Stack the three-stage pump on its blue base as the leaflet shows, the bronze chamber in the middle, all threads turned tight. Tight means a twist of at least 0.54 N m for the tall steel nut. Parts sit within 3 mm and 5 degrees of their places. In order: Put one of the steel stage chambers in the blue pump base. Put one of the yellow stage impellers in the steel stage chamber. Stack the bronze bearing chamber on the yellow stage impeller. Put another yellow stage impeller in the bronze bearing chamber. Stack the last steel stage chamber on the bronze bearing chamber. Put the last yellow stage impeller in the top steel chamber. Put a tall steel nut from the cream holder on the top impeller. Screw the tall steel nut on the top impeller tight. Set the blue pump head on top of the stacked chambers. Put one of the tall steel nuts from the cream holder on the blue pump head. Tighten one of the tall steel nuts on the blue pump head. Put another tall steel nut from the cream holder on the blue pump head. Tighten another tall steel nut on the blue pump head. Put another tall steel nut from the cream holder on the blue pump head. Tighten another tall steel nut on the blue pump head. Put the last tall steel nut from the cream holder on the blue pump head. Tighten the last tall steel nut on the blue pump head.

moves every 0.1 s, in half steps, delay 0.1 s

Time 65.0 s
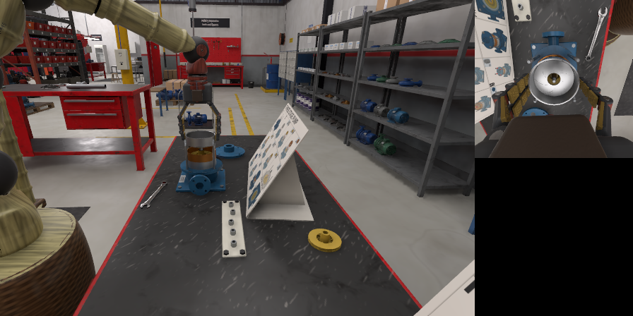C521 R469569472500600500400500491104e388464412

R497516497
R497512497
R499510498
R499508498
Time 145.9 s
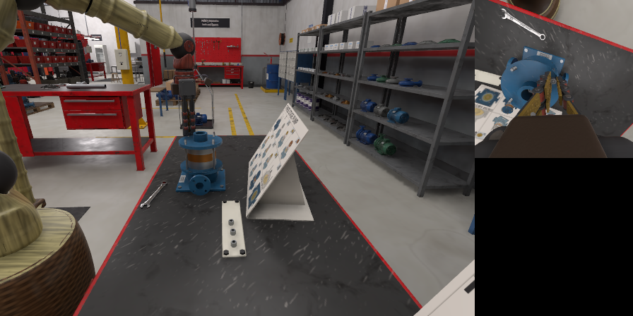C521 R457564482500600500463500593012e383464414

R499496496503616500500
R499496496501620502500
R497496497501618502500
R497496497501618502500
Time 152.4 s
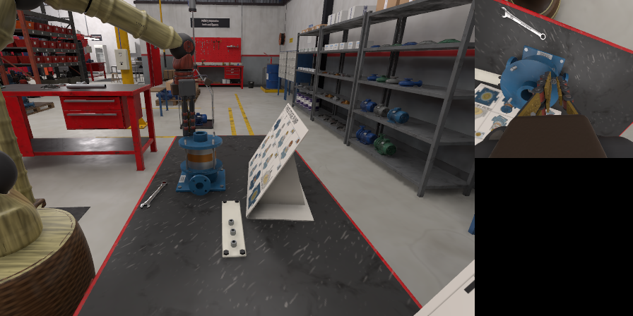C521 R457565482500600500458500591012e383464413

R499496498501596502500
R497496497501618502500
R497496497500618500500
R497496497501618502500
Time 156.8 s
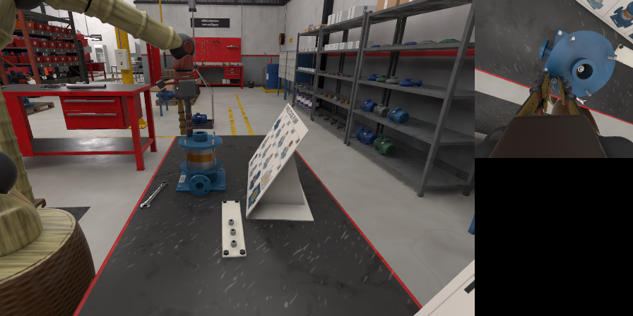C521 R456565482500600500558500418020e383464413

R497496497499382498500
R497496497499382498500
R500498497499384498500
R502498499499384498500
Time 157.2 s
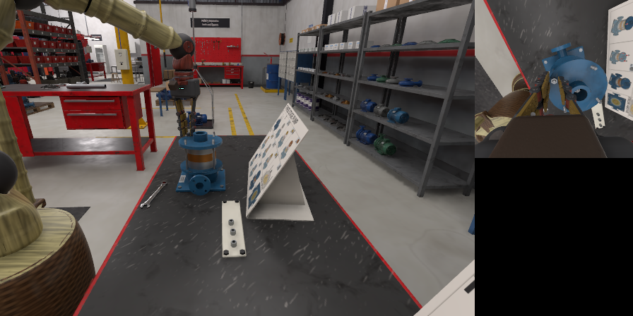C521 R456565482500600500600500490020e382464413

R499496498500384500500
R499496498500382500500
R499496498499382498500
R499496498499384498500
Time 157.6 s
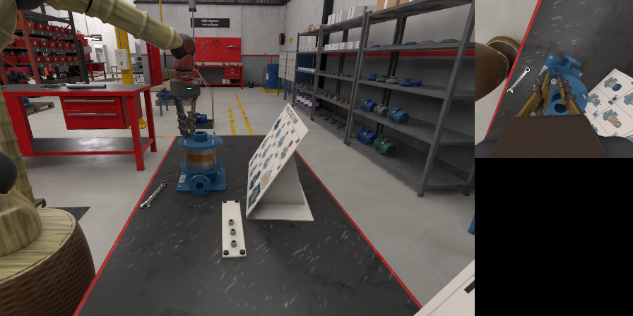C521 R457565482500600500565500576020e383464413

R497496500499384498500
R499496498500384500500
R499496498500390500489
R499496498502420499500
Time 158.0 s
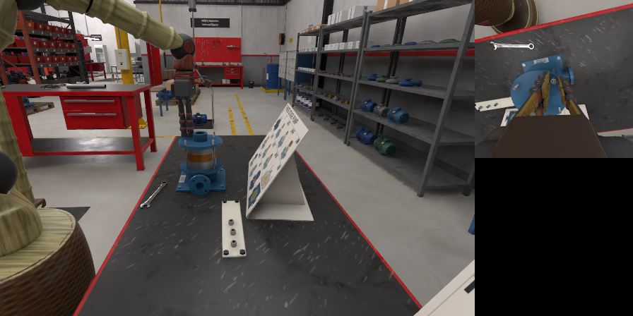C521 R457565482500600500497500600020e383464414

R496496498502456499500
R497496497500482500500
hold
R499498498
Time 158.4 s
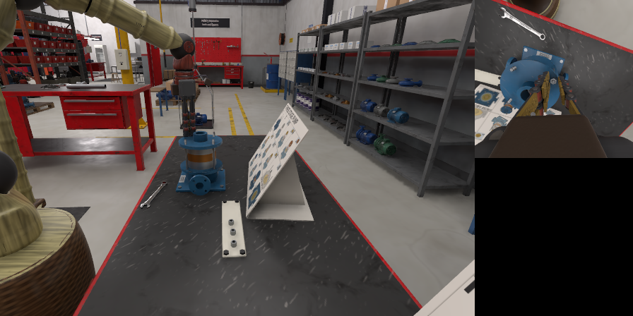C521 R457565482500600500458500591018e383464413

hold
hold
R499498498500500500496
hold
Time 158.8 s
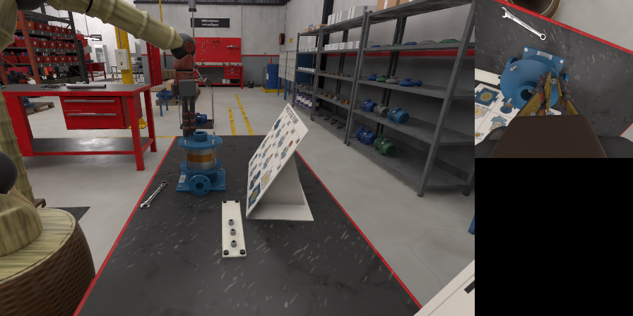C521 R457565482500600500458500591012e383464414

hold
R497498497502548499500
R497498497502598499500
R497498497500618500500
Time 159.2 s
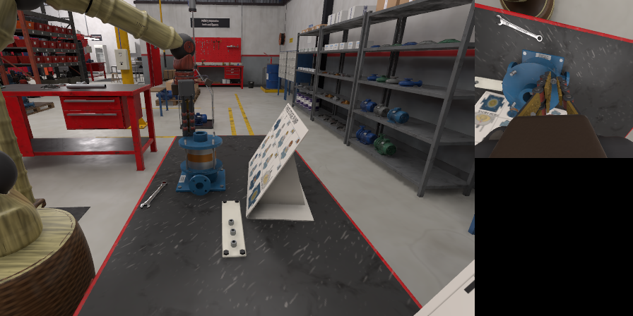C521 R457565482500600500480500598012e383464413

R497498497501618502500
R497498497501618502500
R497498497501618502500
R497498497501618502500
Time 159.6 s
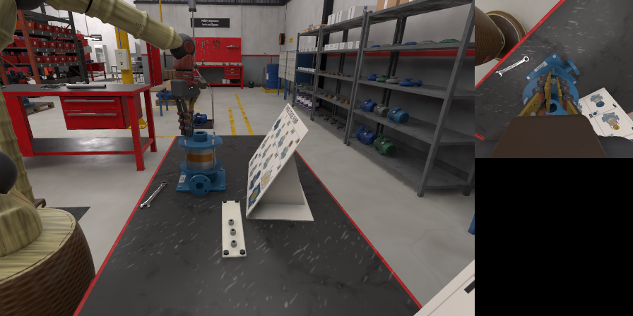C521 R457565482500600500561500579012e383464413

R497498497503620500500
R496498498503620500500
R496498498501618502500
R496498498501618502500
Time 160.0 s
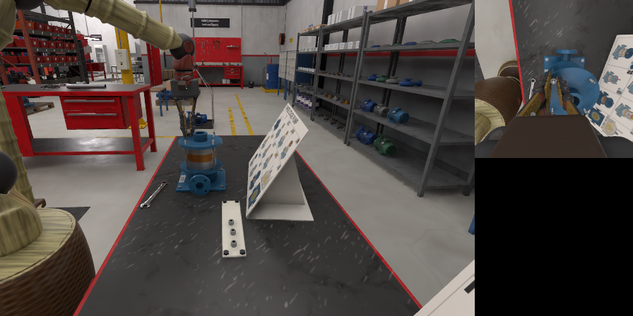C521 R457565482501600500600499504012e383464413

R496498498501620502500
R496498498503620500500
R496498498503618500500
R496498498504618502500
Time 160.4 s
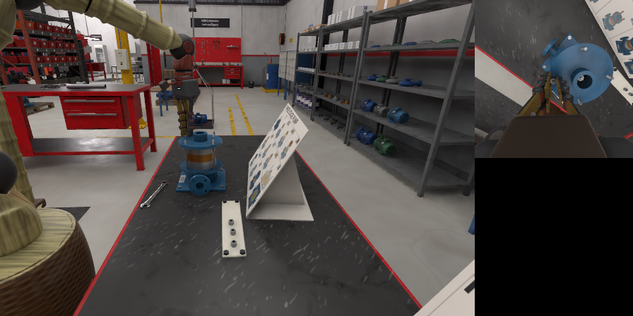C521 R457565482501600500568499426012e383464413

R497498500503618503500
R497498500501618502500
R497498500501620502500
R497498500503620500500
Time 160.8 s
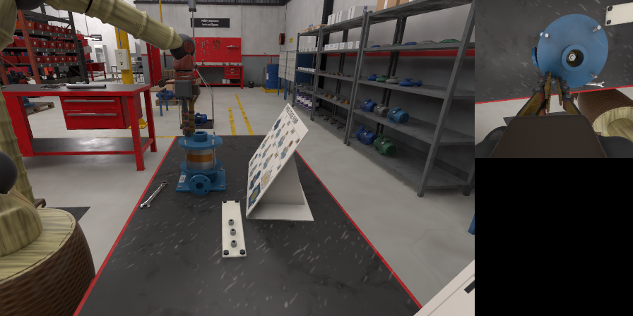C521 R456565482500600500488500401012e383464413

R497498500503618500500
R497496500503618500500
R497496500503620500500
R497496500503620500500
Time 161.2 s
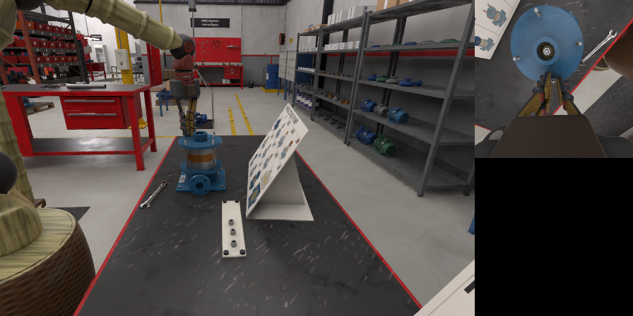C521 R456565482500600500416500445012e383464413

R499496498503618500500
R499496498501618502500
R499496498501612502510
R499496498501580502508
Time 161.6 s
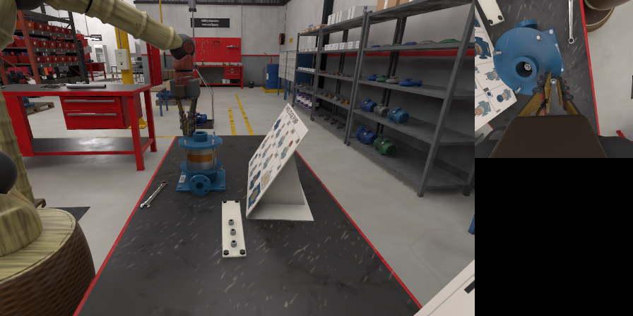C521 R456565482500600500404500528012e383464413

R499496498502542499500
R499496498500508500500
R499496498500480500500
R499498498500440500500
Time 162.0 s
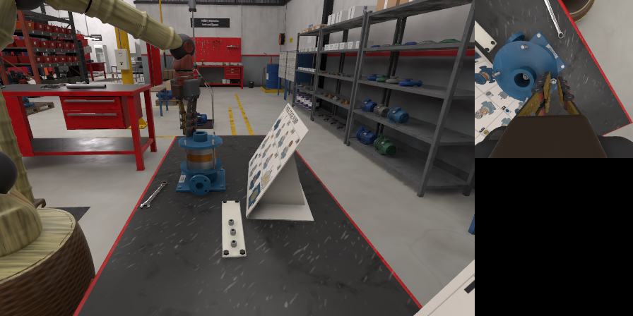C521 R456565482500600500414500551017e383464413

R497498497500404500500
R497496497499386498500
R497496497499382498500
R496496498499382498500
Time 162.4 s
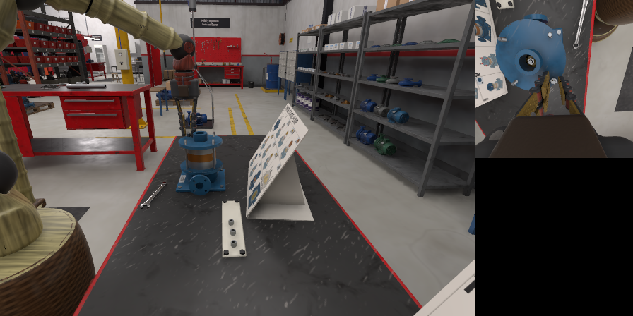C521 R457565482500600500401500484020e383464413

R497496497500382500500
R497496497500382500500
R497496497500382500500
R497498497499382498500
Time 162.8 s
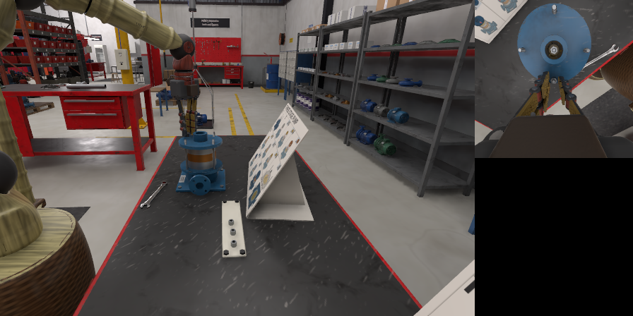C521 R456565482500600500448500415020e383464413

R499496496499382498500
R497496497499382498500
R497496497499382498500
R497498497499382498500
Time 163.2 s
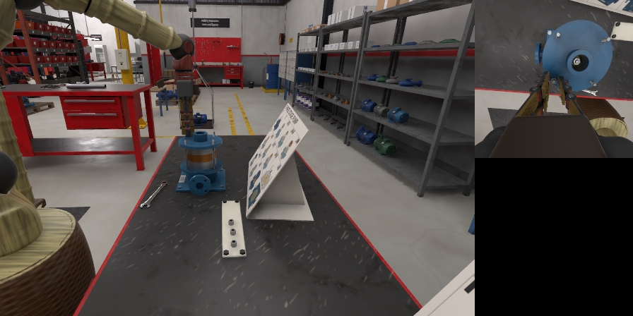C521 R456565482500600500531500405020e382464413

R500496497500382500500
R500496497500382500500
R500496497499384498500
R499498498499384498500
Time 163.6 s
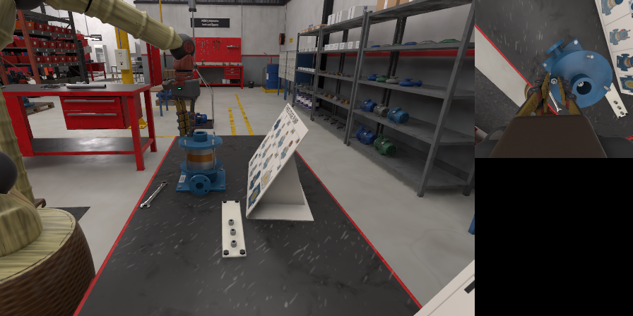C521 R456565482500600500596500471020e383464413

R499496498499388498500
R499496498499420498500
R499496498500456500500
R497496497500482500500
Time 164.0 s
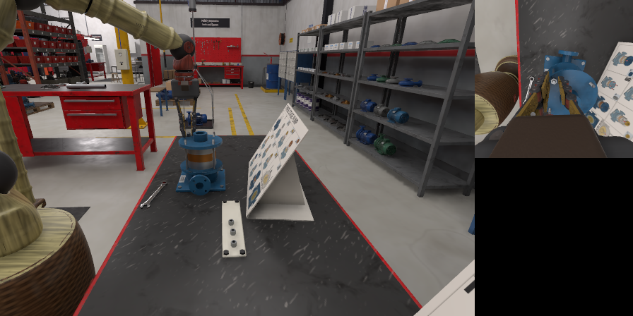C521 R457565482500600500596500527020e383464413

hold
hold
R499498498
hold
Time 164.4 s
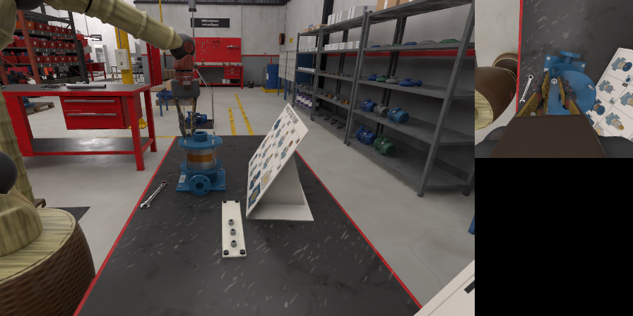C521 R456565482500600500595500532020e383464413

hold
R499496496500504500500
R499496496500508500489
R500496497502508499500
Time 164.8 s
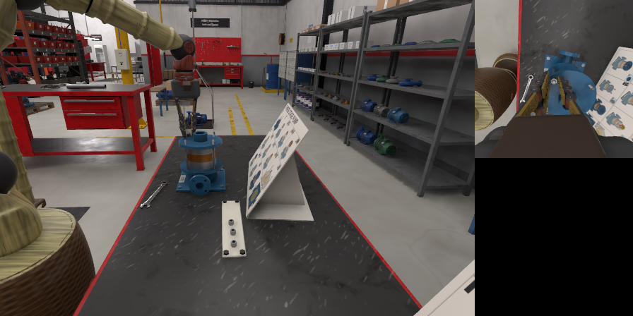C521 R457565482500600500595500530020e383464413

hold
R497496497500500500500
hold
hold
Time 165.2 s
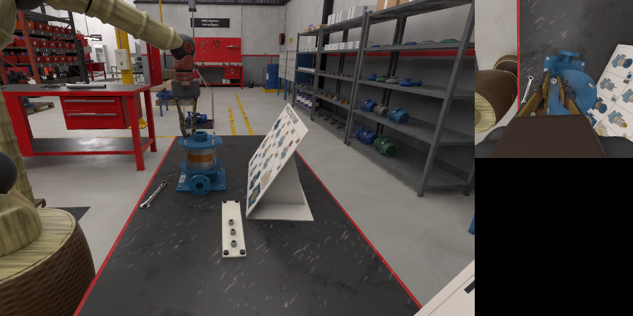C521 R457565481500600500596500528016e383464413

hold
hold
R499496498500500500496
hold
